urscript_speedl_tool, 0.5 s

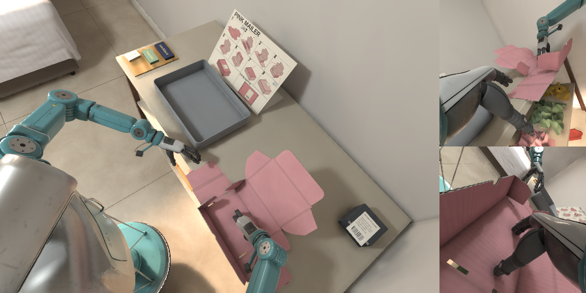R 177 951 132, 11 99 9, -54 -2 84, 89, tips 15 -6 124, 21 98 126, 4 97 126. L -62 926 389, 45 82 -35, -86 50 6, 96, tips 15 12 123, 21 -105 124, 4 -107 125. Base. Camera 1767, 8 89 45, 100 -9 0

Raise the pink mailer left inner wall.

speedl(in_tool([0.000, 0.000, 0.000, 0.00, 0.00, 0.00]), a=5) # right
rq_move(28) # right
set_thumb([0.000, -0.002, 0.000]) # right
set_index([0.000, 0.002, -0.002]) # right
set_middle([0.000, 0.003, 0.000]) # right
speedl(in_tool([-0.008, 0.139, 0.037, 0.29, -0.14, 0.54]), a=5) # left
rq_move(0) # left
set_thumb([0.000, 0.000, 0.000]) # left
set_index([0.000, 0.000, 0.000]) # left
set_middle([0.000, 0.000, 0.000]) # left
set_base([0.000, 0.000, 0.000])
